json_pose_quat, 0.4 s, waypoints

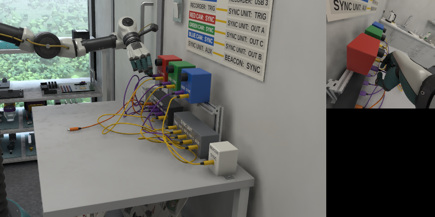R 643 -482 162, 19 -27 -94, -32 -93 20, 5, tips 18 32 106, 18 62 107, 6 44 74, -10 41 65, -21 39 60. Base. Camera -38 -1670 494, 50 80 -31, 85 -52 3
{"arm": {"position": [0.643, -0.482, 0.162], "rotation": [0.123, 0.974, -0.149, 0.115], "gripper": 0.005, "thumb": [0.018, 0.032, 0.106], "index": [0.018, 0.062, 0.107], "middle": [0.006, 0.044, 0.074], "ring": [-0.010, 0.041, 0.065], "little": [-0.021, 0.039, 0.060]}, "base": [0.000, 0.000, 0.000]}

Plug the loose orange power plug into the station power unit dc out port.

{"arm": {"position": [0.601, -0.472, 0.195], "thumb": [0.017, 0.033, 0.106], "middle": [0.007, 0.043, 0.074]}}
